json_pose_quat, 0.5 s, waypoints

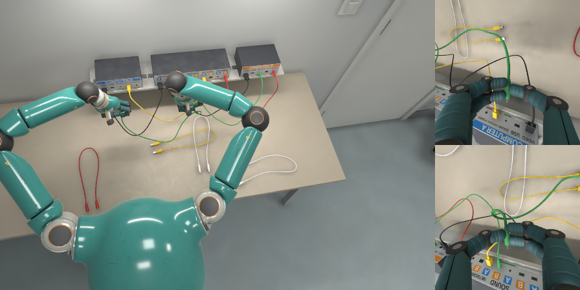R 527 -258 210, 14 -32 -94, 0 95 -32, 2, tips 0 -11 131, 12 7 131, -12 9 132. L 531 30 216, 18 -33 -93, 0 94 -33, 1, tips 0 10 131, 12 -7 131, -12 -9 132. Base. Camera -195 -92 1347, 42 -18 -89, -20 -97 10
{"right": {"position": [0.527, -0.258, 0.210], "rotation": [0.068, -0.010, 0.984, -0.162], "gripper": 0.002, "thumb": [0.000, -0.011, 0.131], "index": [0.012, 0.007, 0.131], "middle": [-0.012, 0.009, 0.132]}, "left": {"position": [0.531, 0.030, 0.216], "rotation": [0.088, -0.016, 0.982, -0.168], "gripper": 0.001, "thumb": [0.000, 0.010, 0.131], "index": [0.012, -0.007, 0.131], "middle": [-0.012, -0.009, 0.132]}, "base": [0.000, 0.000, 0.000]}

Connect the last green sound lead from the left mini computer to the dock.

{"right": {"position": [0.527, -0.257, 0.211], "rotation": [0.068, -0.010, 0.984, -0.163], "gripper": 0.000, "thumb": [0.000, 0.014, 0.109], "index": [0.012, -0.014, 0.115], "middle": [-0.012, -0.014, 0.115]}, "left": {"position": [0.532, 0.030, 0.216], "rotation": [0.087, -0.016, 0.982, -0.168], "gripper": 0.000, "thumb": [0.000, -0.015, 0.108], "index": [0.012, 0.014, 0.116], "middle": [-0.012, 0.015, 0.115]}, "base": [-0.001, -0.006, -0.001]}
